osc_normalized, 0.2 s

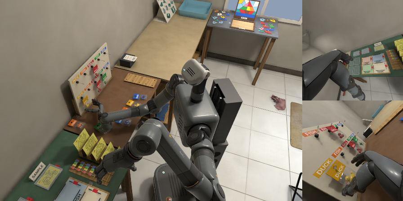R 678 -418 871, 87 -49 -1, -49 -87 -3, 81, tips 17 -2 124, 28 95 125, 6 96 124, -17 96 122. L 468 387 1355, 0 0 -100, -100 0 0, 96, tips 17 13 122, 29 -106 123, 6 -107 125, -18 -107 121. Base. Camera 414 777 2098, -11 -69 -71, -99 15 1

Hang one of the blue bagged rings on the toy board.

[-0.199, 0.000, 0.002, 0.059, 0.141, -0.080, -0.81, 0.000, 0.000, 0.000, 0.000, 0.000, 0.000, 0.000, 0.000, 0.000, 0.000, 0.000, 0.000, 0.000, 0.000, 0.000, 0.000, 0.000, 0.000, -1.00, 0.000, 0.000, 0.000, 0.000, 0.000, 0.000, 0.000, 0.000, 0.000, 0.000, 0.000, 0.000, 0.000, 0.000, 0.000]
